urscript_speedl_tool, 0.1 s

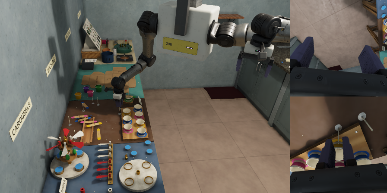R -159 913 1367, 1 100 0, 23 0 97, 19. L 432 373 824, 0 100 0, -88 0 47, 94. Base. Camera 1000, 1 53 85, 100 -3 0

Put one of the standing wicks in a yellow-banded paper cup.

speedl(in_tool([-0.002, -0.004, 0.061, 0.00, 0.00, 0.00]), a=5) # right
rq_move(205) # right
speedl(in_tool([0.000, 0.000, 0.000, 0.00, 0.00, 0.00]), a=5) # left
rq_move(0) # left
set_base([0.000, 0.000, 0.00])
